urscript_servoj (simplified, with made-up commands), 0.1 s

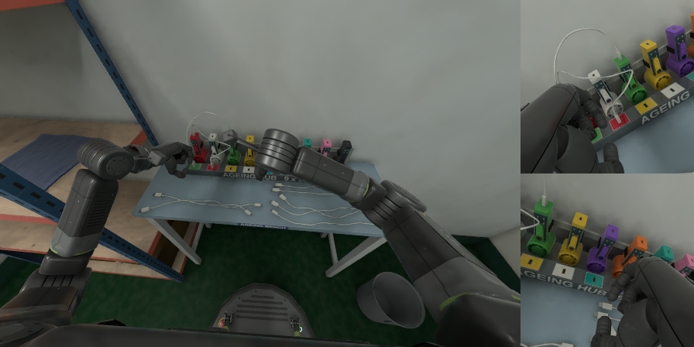R joints 64 14 -63 114 29 -110 91, 450 17 173, 6 22 -97, 96 -26 0, 10, tips 18 29 106, 18 65 108, 7 44 74, -10 40 66, -21 39 59. L joints 20 41 -1 124 50 -81 24, 460 254 166, 15 -27 -95, -97 13 -19, 10, tips 18 -29 106, 18 -65 108, 7 -43 75, -10 -40 66, -21 -39 60. Torso joints 292. Base. Camera 92 5 579, 65 4 -76, 5 -100 0
right: servoj([1.1174, 0.2396, -1.1003, 1.9978, 0.5011, -1.9157, 1.5969])
right: rq_move(228)
right: set_thumb([0.018, 0.029, 0.106])
right: set_index([0.018, 0.065, 0.108])
right: set_middle([0.007, 0.044, 0.074])
right: set_ring([-0.010, 0.040, 0.066])
right: set_little([-0.021, 0.039, 0.059])
left: servoj([0.3445, 0.7151, -0.0118, 2.1716, 0.8731, -1.4071, 0.4220])
left: rq_move(229)
left: set_thumb([0.018, -0.029, 0.106])
left: set_index([0.018, -0.065, 0.108])
left: set_middle([0.007, -0.043, 0.075])
left: set_ring([-0.010, -0.040, 0.066])
left: set_little([-0.021, -0.039, 0.060])
set_torso([0.292])
set_base([0.000, 0.000, 0.0000])

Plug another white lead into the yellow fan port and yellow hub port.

right: servoj([1.0877, 0.2174, -1.2490, 1.9765, 0.4371, -1.9075, 1.7348])
right: rq_move(238)
right: set_thumb([0.018, 0.032, 0.105])
right: set_index([0.018, 0.062, 0.106])
right: set_middle([0.007, 0.044, 0.073])
right: set_ring([-0.010, 0.040, 0.065])
left: servoj([0.2204, 0.7695, 0.0573, 2.1929, 0.7919, -1.4253, 0.4657])
left: rq_move(232)
left: set_thumb([0.017, -0.031, 0.106])
left: set_index([0.018, -0.062, 0.107])
left: set_middle([0.006, -0.043, 0.074])
left: set_little([-0.021, -0.039, 0.059])
set_base([0.000, 0.000, -0.0001])
